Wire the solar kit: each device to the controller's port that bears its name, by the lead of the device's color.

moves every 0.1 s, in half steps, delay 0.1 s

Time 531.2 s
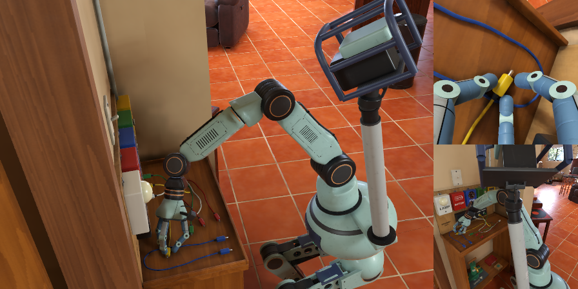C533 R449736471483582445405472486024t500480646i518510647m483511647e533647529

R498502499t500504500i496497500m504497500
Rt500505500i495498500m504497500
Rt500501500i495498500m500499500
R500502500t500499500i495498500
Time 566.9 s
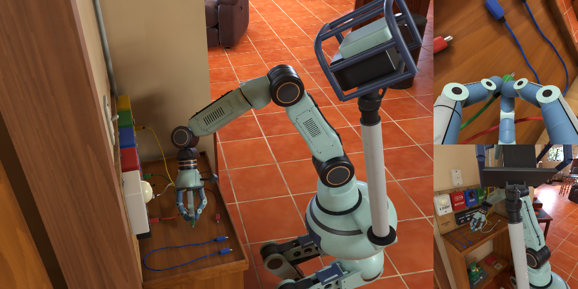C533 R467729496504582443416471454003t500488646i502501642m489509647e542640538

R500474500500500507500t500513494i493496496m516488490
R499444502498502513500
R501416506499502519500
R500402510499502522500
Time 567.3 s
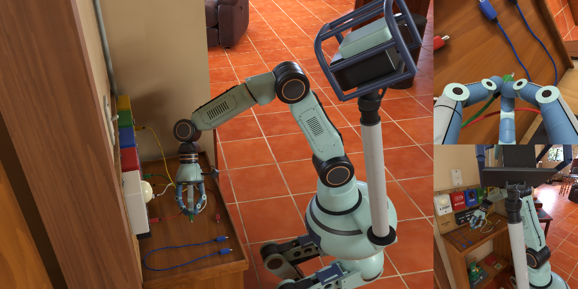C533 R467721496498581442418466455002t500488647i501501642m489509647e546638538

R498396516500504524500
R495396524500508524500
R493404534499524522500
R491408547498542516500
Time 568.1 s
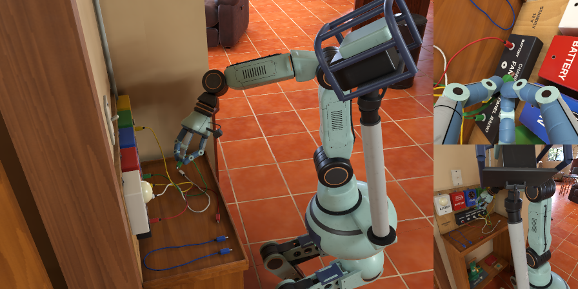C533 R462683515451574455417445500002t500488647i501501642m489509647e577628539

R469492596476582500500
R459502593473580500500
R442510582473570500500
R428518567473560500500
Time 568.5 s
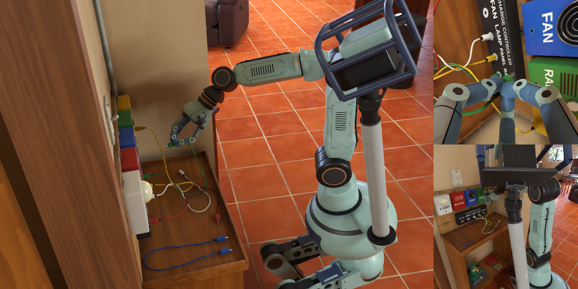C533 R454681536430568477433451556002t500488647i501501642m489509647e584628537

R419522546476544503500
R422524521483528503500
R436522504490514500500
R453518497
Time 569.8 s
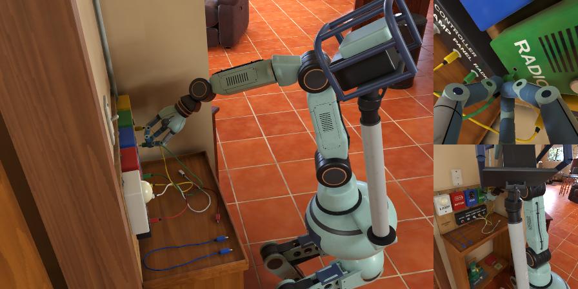C533 R432686543424563486454461580002t500488647i501501642m489509647e565631540

R491500499
R493500500
R494500498
R494500498
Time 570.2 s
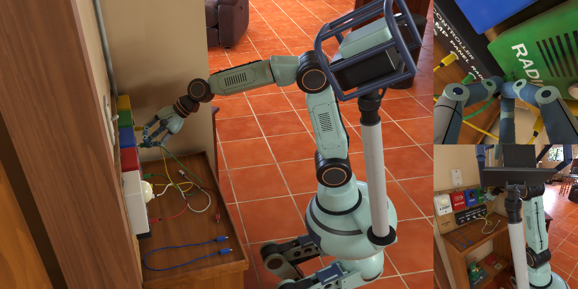C533 R431686543423563486453461579002t500488647i501501641m489509647e563631540

R491500499
hold
hold
hold
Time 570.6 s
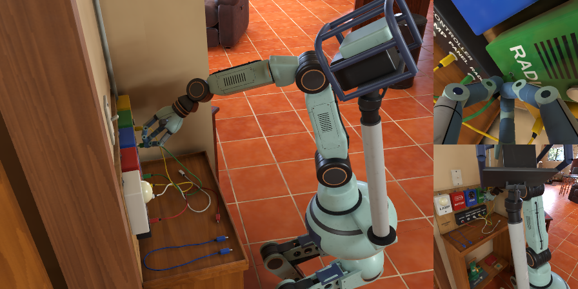C533 R430686543423563486453461579002t500488647i500501641m489509647e563631540

R491504499t500518489i490494492m522485484
R488506496t500519488i489493491m523484482
R485506497
R485508497
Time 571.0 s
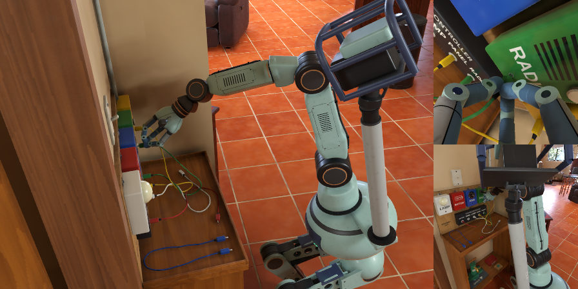C533 R430686542423563486453461579001t500488646i500500641m489509647e562631540

hold
Rt500515492i492495495m518488488
R496502499t500505498i497498499m506496497
R502500501t500499500i501501500m499500500
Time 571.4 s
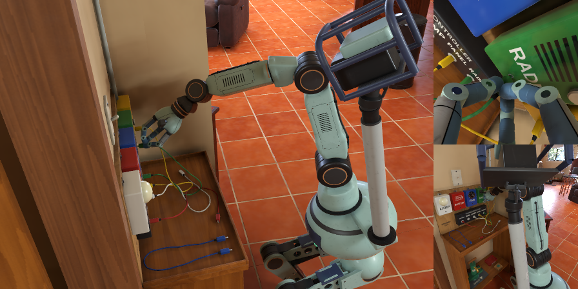C533 R429686542423563486453461579001t500488646i500500640m489509646e562631540

R502500501t500497500i503502500m497501500
R504500501499500502500
R510500502496500509500
R518500505495500518500
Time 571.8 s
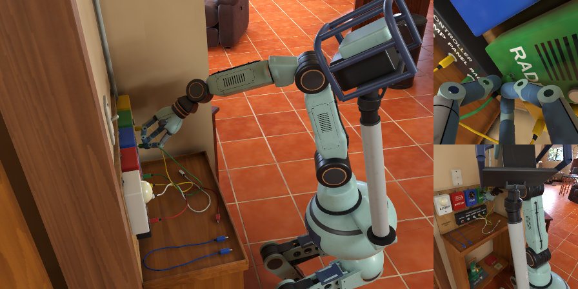C533 R430686542422561485454461579007t500485647i502502640m487510647e563631540

R520502507497500522500i502501501
R520502507498502520500i505502502m500499500
R511502505498502513500t500499500i508504504
R503500502i508504504
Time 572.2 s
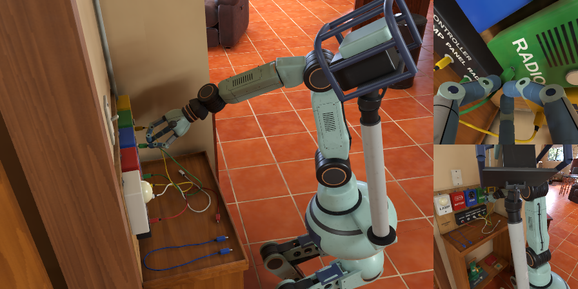C533 R434686544415550484460457581008t500485646i504503641m486510646e569630539

Ri507504504m499499500
hold
Rt500505500i499499502m504497500
R498504499m504497500
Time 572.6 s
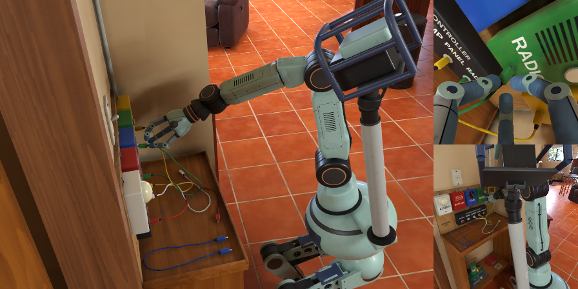C533 R434686544414548484461456581015t500484646i513507646m486508646e569630539

R498506499t500505500i496498500m504497500
R498508499t500505500i495497500m504497500
R498508499t500505500i495497500m504498500
R495504497t500505500i495497500m505498500
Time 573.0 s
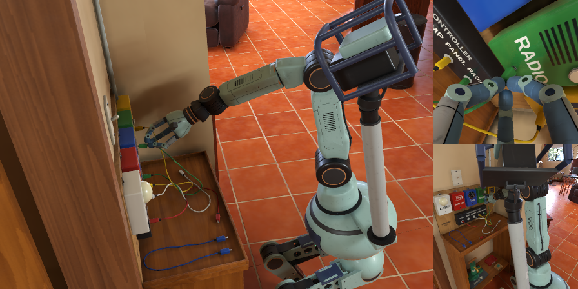C533 R434688544414548484461456581003t500491647i508505647m491505647e569630539

R492498497t500505500i495497500m505497500
R490494498t500506500i494496499m505497500
R487494498t500507499i493496498m501499499
R482494497t500509495i489493493m511495494
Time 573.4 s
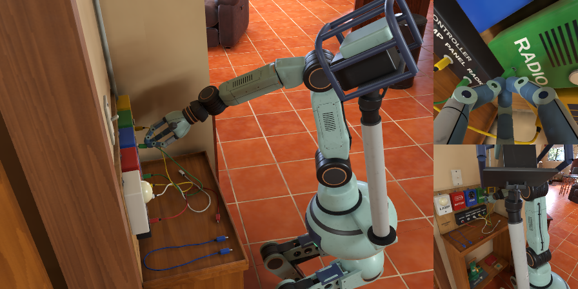C533 R433687543414548484461456581000t500493649i506504649m492503649e568630539

R477494498t500510494i488493492m513494493
R475496497i488493493
R478500497
hold
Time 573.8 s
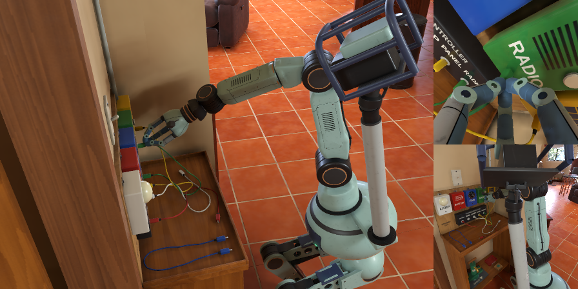C533 R432686543414549484460457581000t500493648i505503648m492504648e567630540

R481502496
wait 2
R491500499t500509496i491494494m511495494
R503500502t500505497i496497496m507497496
R510498502t500492498i508504498m495504498
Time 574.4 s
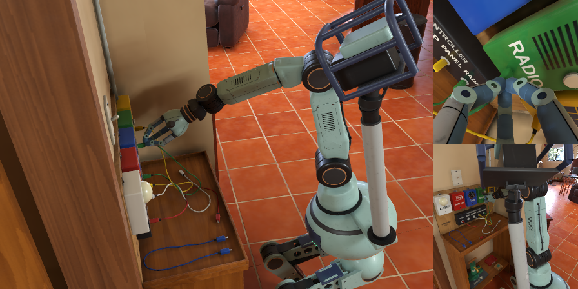C533 R432686543414549484460457581000t500493648i505503648m492503648e567630540

R519498504t500497499i503501498m498502499
R540492506500502500500t500487500i511506499m489507500
R563486505502504501500
R591480493500502503500
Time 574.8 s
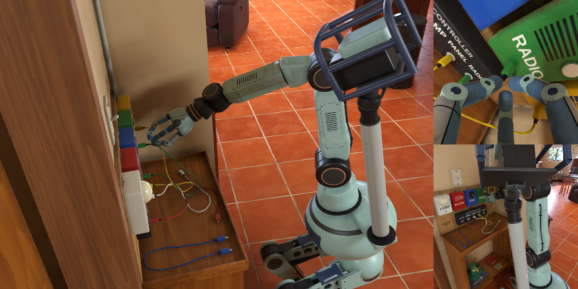C533 R438685545414548485462456581014t500484647i513507646m487507646e572629539

R608480476502496504500
R606484454510482502500
R597488436523464502500
R580494429543446501500
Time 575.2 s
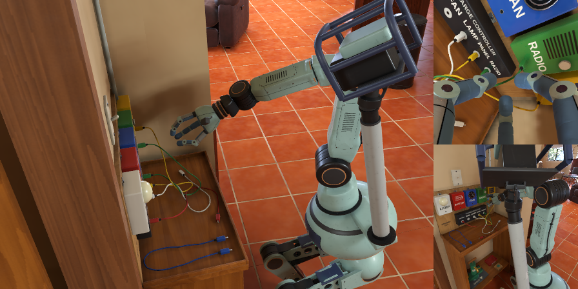C533 R460681537413546481457451575025t500479647i518510646m482510647e594628535

R562498426559432503500
R544500431564424503500
R536500435564420503500
R531502439561420504500
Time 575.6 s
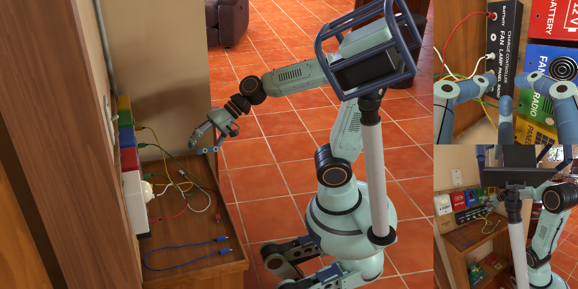C533 R473680522426556462434428521026t500479647i518510646m482510647e604629536

R527502441558418504500
R521506442555414505500
R520510443550412501500
R519514445546412498500
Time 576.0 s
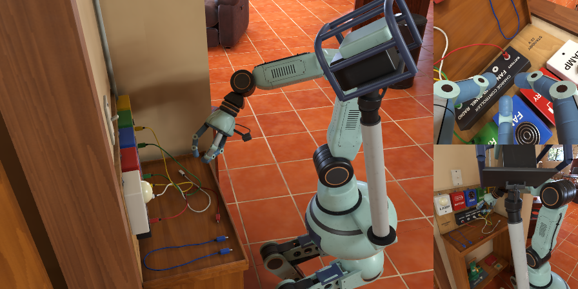C533 R479682509451573452447432450026t500479647i518510646m482510647e598628540

R516518445542412496500
R514526446540408492500
R512534448538410485500
R511540449535412478500
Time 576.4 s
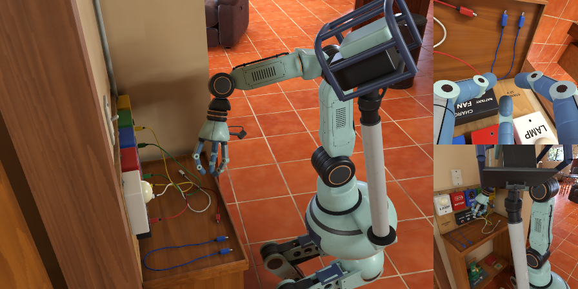C533 R484687497487590458494457410026t500479647i518510646m482510647e580628543

R509550450534414473500
R507564451531420466500
R507580451529428462500
R503596458521454466500
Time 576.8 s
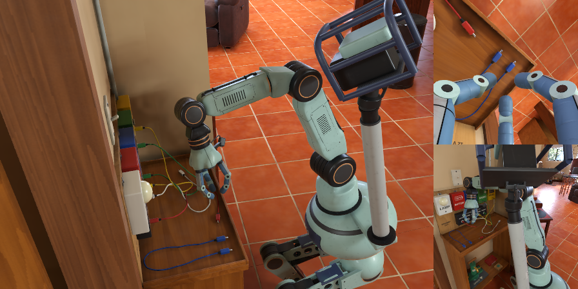C533 R487699487526595486544475414026t500479647i518510646m482510647e553635534

R500612466515480472500
R496608478512496476500
R493596485509500480500
R493578493506500485500
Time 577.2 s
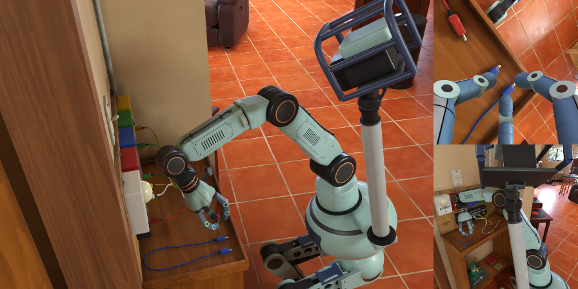C533 R487722481547588502552475418026t500479647i518510646m482510647e534648522

R495554497504500491500
R497530498
hold
hold
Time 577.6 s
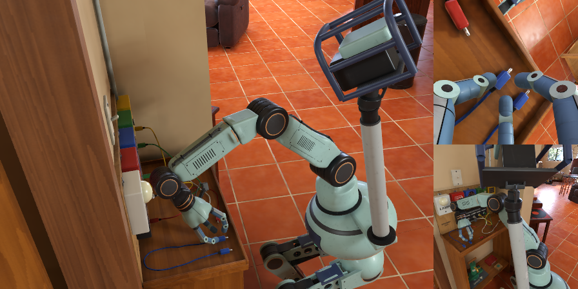C533 R486732480553585505550474418026t500479647i518510646m482510647e527656518

hold
R503506500
R506514499
R504516501
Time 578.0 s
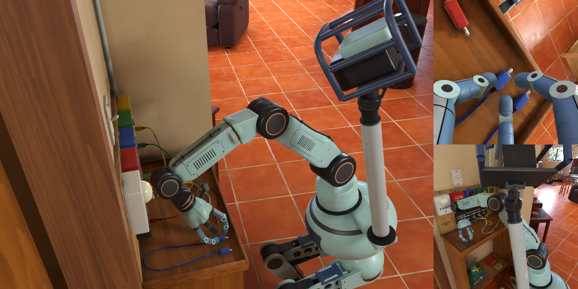C533 R487733480552585505550474417026t500479647i518510646m482510647e527655518

R502516501
R502514501
R500512500
hold
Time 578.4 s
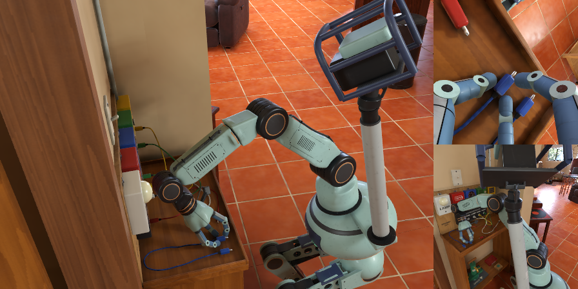C533 R487736480552585505550474417025t500479647i518510646m482510647e527656517

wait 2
R501502498t500504500i496498500m504497500
R501500498
Rt500504500i496498500m504497500
R500500500t500504500i496498500m505497500
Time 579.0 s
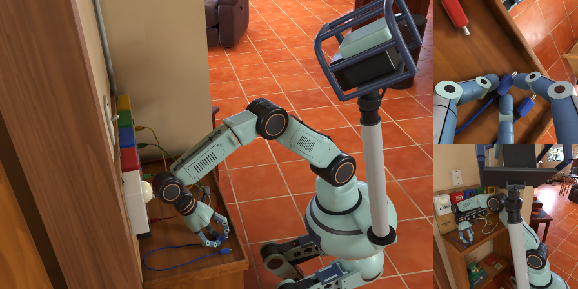C533 R487736480552585505550474417019t500483646i516509647m485509647e527656517

R500502500t500504500i496498500m505497500
Rt500499500i496497500m500500499
R500502500i496497500
Rt500504498i497498498m506496497
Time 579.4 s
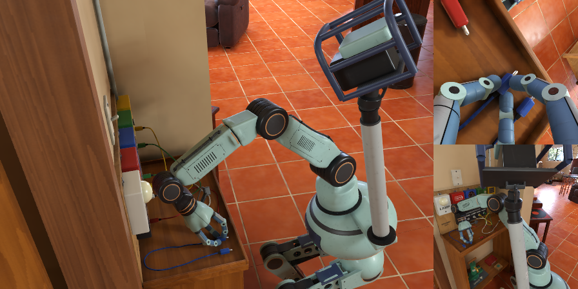C533 R487736480552585504550474417013t500485647i512507647m487508648e527656517

Rt500508498i493496496m510493496
Rt500507498
Rm508494496
Rt500507497m509493495
hold
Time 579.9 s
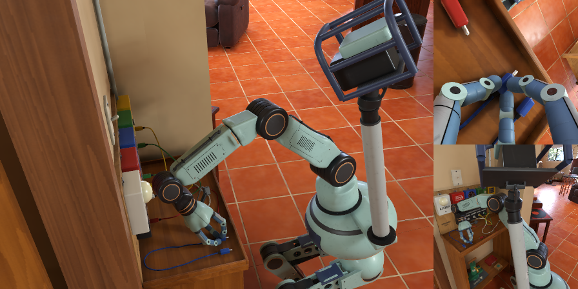C533 R487736480552585504550474417009t500486647i509505645m489508647e527656517

R500502500i497498498
R502492501
R504478501t500508496i497498499m510491494
R506466502m510490493
R506462502t500510495i497499499m511489492
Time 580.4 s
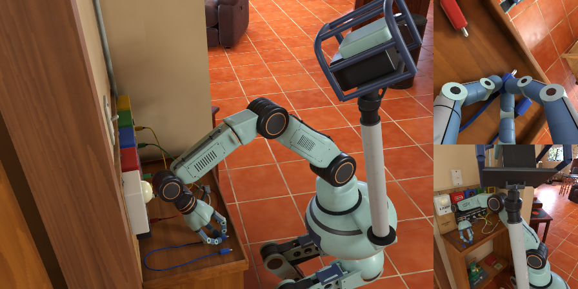C533 R488734480552585505550474417007t500486647i507504644m490508647e527655518

R504474501m512488492
Rt500511494i496498498m513487491
R500500500501500498500t500512494i496498498m514486490
Rt500513493m514485489
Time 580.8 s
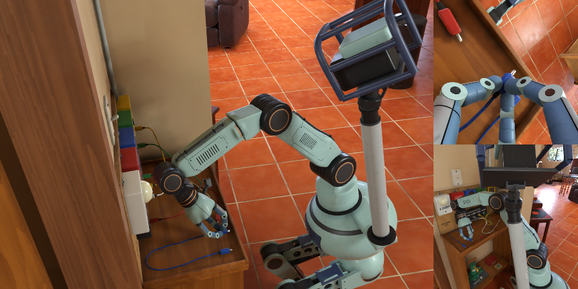C533 R489729481552585504550474418006t500487646i506504644m490508647e529653519

hold
hold
R496476502495504507500t500515492i496497498m517483487
R494452505492512514500t500517491i494496497m518481485
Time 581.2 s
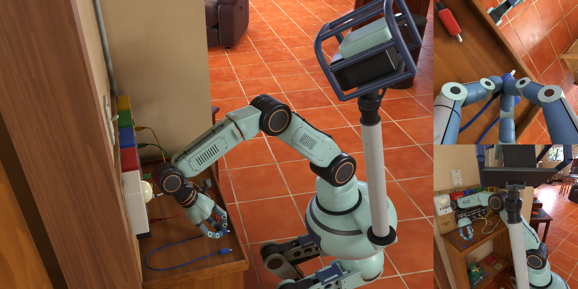C533 R489728481552585504550474417005t500487646i505503643m490508647e529653518

R490442515485538524500t499517490i494496496m519481483
R484448523482564529500t499518489m520480482
R476458530480582528500t499518489i495497497
R475468529481588521500t499518490i497497498m519480483
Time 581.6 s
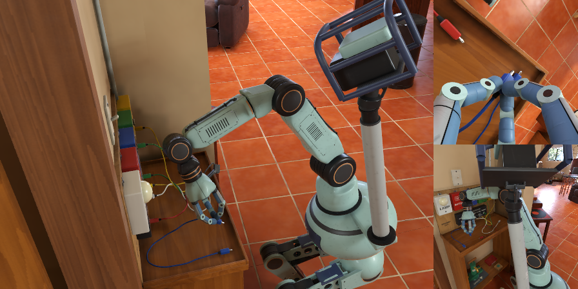C533 R485717484533592480524471407003t500487646i503502642m490508646e540643528

R472478529479590512500
R472486529479590505500t499518490i498498500m519479483
R472492529480590498500
R473494528479588492500
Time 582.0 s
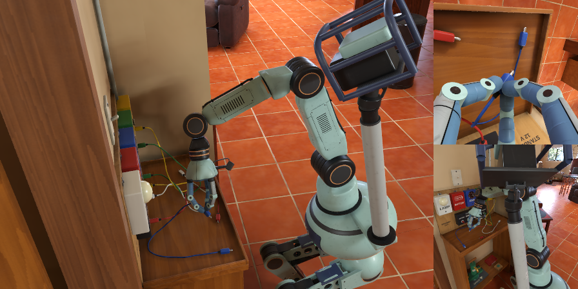C533 R478713489503588453464457417003t500487646i503502643m490507646e556634537

R472498526476588488500t499518489i499499500m519478482
R470500528473588483500
R472502526469584481500
R470504525469582478500
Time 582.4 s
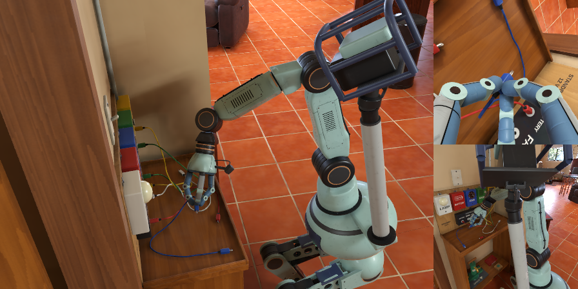C533 R471712495477579443419453466003t500487646i503502643m490507646e565631540

R468504524467582474500t499519489m519478481
R465506522461582472500
R462508520459578471500t499519489
R459508520458576470500t499519489i499500500
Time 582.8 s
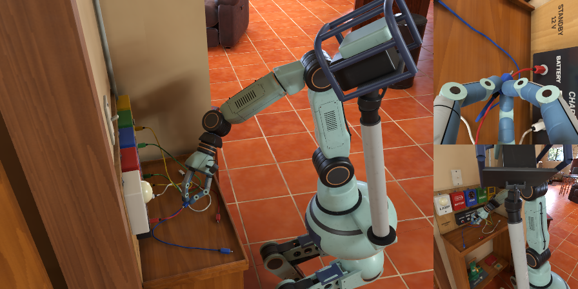C533 R464713499459571443409467524003t500487646i503502643m490507646e568630540

R454510517456576469500t499519489
R449516513455574471500t499519489
R444520507458566473500t498519489
R442522503465554477500t498519489
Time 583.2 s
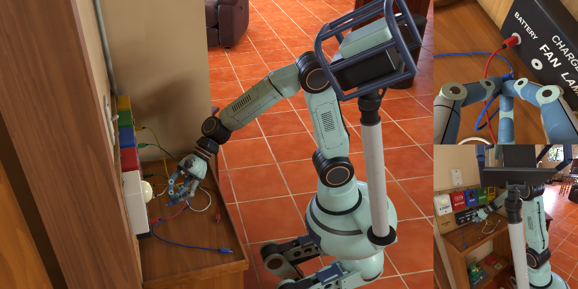C533 R452716504442563449439508579003t500487646i503502643m490507646e564631540

R448520498478532487500t498519489
R462516495t498519489
R478510497500502500500t498519489
Rt498519489
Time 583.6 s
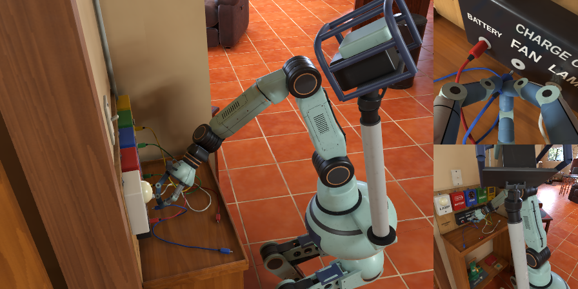C533 R442720503438562452458525587003t500487646i503502643m490507646e555634539

Rt498519489
Rt498519489
R500500500499500502500t498519489
R497498498497500508500t498519489
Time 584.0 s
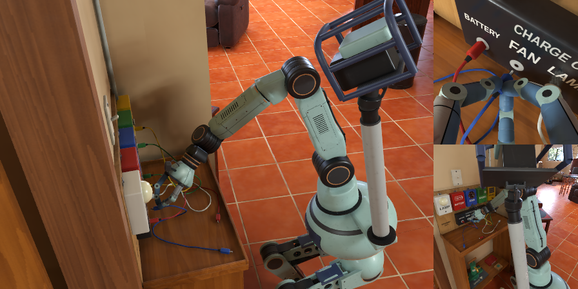C533 R442720503437562452458524587003t500487646i503502643m490507646e554634539

R493496500498500510500t498519489
R493498500500500507500t498519489
R491500499t498519489
R491500499t498519489
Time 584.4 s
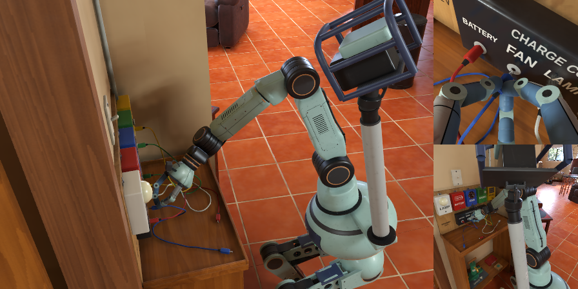C533 R440719503434558452456523587003t500487646i503502643m490507646e553634539

R491500499t498519489
R493500500t498519489
R491500499t498519489i500499500m520479482
Rt498519489
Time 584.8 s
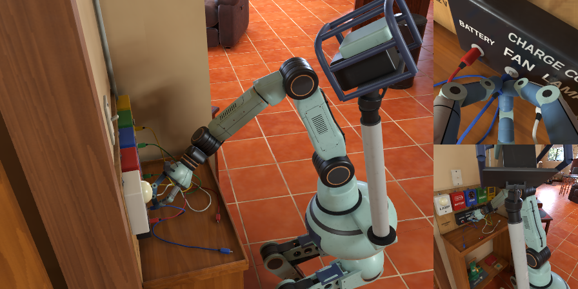C533 R439719503434558452456523587003t500487646i503502643m490507646e552635539

Rt498519489
Rt498519489
Rt498519489
R494500498499502502500t498519489
R492502497t498519489
R491502496t498519489
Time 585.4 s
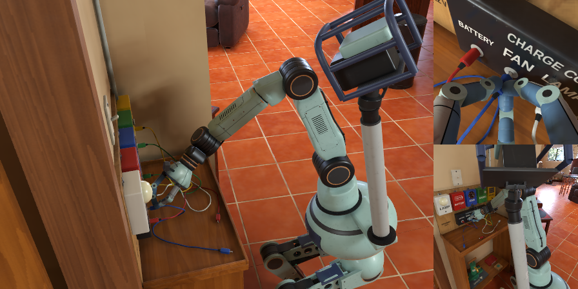C533 R439719503434558452457523587003t500487646i503502643m490507646e552635539

R491502496t498519489
Rt499515492m517487488
R498500499t500505498m506494497
R502498501t500499500i501501500m499500500
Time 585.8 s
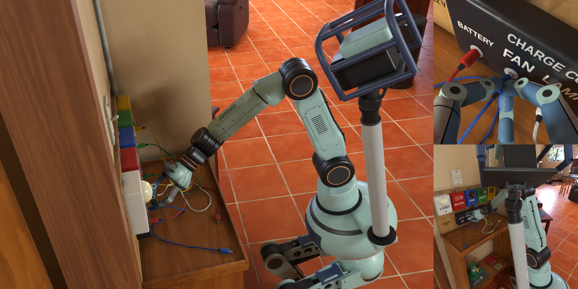C533 R439719503434558452457523587004t500487646i503502643m490507646e552635539

R503498502t500497500i503502500m497501500
R504500501499500502500
R512504501492500511500i502501500
R518504503485504521500
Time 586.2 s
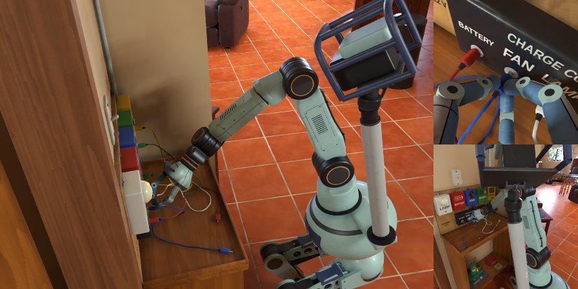C533 R439719503433557452457523587009t500484646i506503643m487509647e553635539

R519504504483506527500
R517504504484506526500t500501500i504503501
R507502505490506517500t500500501i506503502
Ri506503502m499499500
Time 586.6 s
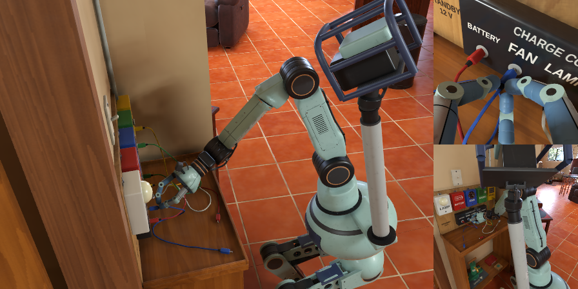C533 R443720503423539449456525586011t500484646i507504643m487509646e553635539

R500500500i504502502
Ri503502502
Rt500506499i498499501m504497500
R500500497
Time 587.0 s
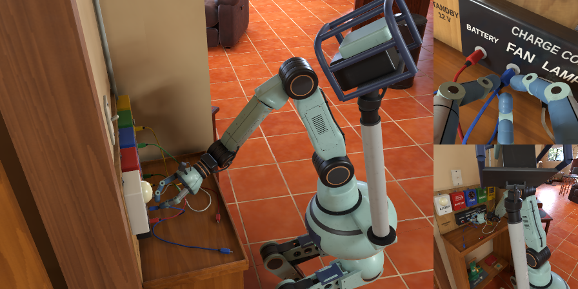C533 R443720504421536449456525586015t500484647i513508646m486508647e552635539

R501500496t500506500i496498500m504498500
R501502496t500504500i496498500m505498500
R501502496t500504500i496498500m505498500
R497502498t500505500i496497500m505497500
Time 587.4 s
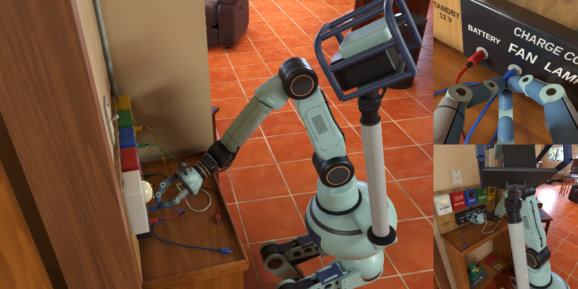C533 R443720503421536449456525586004t500491647i509505647m491505647e552635539

R491500499t500500499i496497500m500500499
R487498501t500499500i495497500m499500499
R486496502i494497499
R484496501i494497499
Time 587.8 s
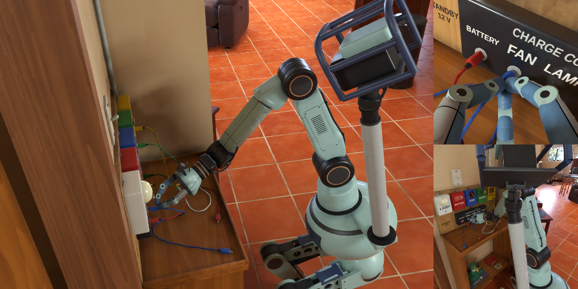C533 R442720503422536449456525586002t500491647i506503648m490505647e552635539

R483498500t500507496i491495494m509496495
R481502499t500509496
R478502499m509496496
hold
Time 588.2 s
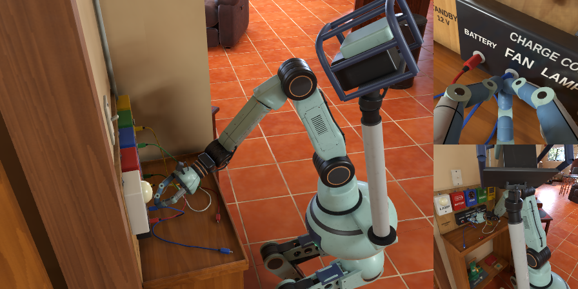C533 R441719503422536449455525586001t500489647i504501647m491504646e551635539

hold
R484506498t500510496i492496495m509495496
Rt500511495i490496494m510494494
Rt500512495i489495494m511493494
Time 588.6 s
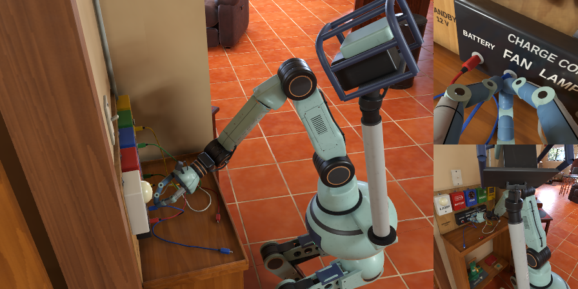C533 R441718503422535448455526586000t500489647i504501647m492505647e551635539

Ri488494493m512493493
Rt500513494i487494492m513492492
Rt500514493i488493491
R488502499t500512494i491495493m508492493
